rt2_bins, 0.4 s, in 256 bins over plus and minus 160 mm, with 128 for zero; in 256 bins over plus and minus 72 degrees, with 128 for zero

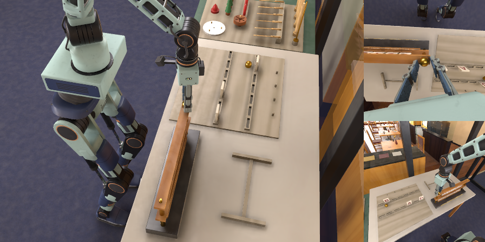R 398 -101 206, 1 0 -100, -31 95 0, 38. Base. Camera 565 -934 1145, -14 62 -77, 98 22 0

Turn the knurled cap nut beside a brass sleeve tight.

0 127 128 128 128 128 213 185 128 128 128
